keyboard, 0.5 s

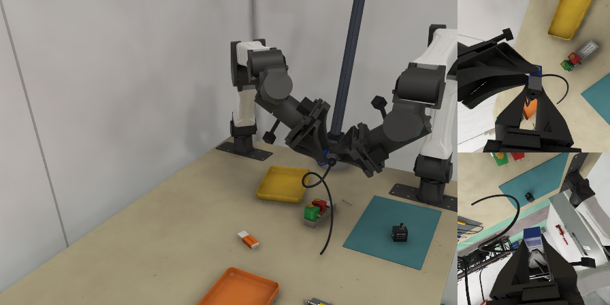R 182 441 882, 76 59 -27, 51 -28 81, 28. L 209 430 861, -76 59 29, 60 80 -7, 20. Camera 648, -3 43 90, 100 6 0

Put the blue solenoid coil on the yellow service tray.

R> f1 w1 x10 L> a1 r2 w1 k4 e2 l5 x10
